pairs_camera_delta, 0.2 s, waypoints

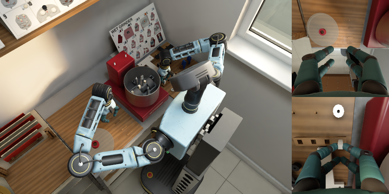R 113 -123 1539, -1 52 85, -70 61 -38, 7, tips 19 -12 131, 19 12 131, -19 6 128, -19 -6 128. L -187 92 1152, -1 52 85, 70 -61 38, 31, tips 19 24 131, 19 -23 131, -19 -23 131, -19 23 131. Base. Camera 1311, 1 -52 -85

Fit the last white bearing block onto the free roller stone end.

R: position x=+0 y=-26 z=-43 grip=-7 thumb thumb_x=+0 thumb_y=+4 thumb_z=-1 index index_x=+0 index_y=-6 index_z=-2 middle middle_x=+0 middle_y=+1 middle_z=+1 ring ring_x=+0 ring_y=-1 ring_z=+1 | L: position x=+1 y=+0 z=-1 rotation rx=+0.3 ry=+0.4 rz=+0.6 grip=-1 index index_x=+0 index_y=+0 index_z=+0 middle middle_x=+0 middle_y=+0 middle_z=+0 ring ring_x=+0 ring_y=+0 ring_z=+0 | base forward=+0 left=+0 turn_left=+0.0
